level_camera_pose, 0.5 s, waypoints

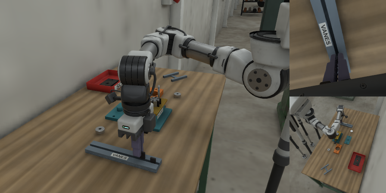R -25 396 494, 0 100 0, 41 0 91, 4. Base. Camera 1316, -1 43 90, 100 2 0
R494599374500600500541500591004 B500500500

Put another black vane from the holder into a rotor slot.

R496577386500600500540500592000
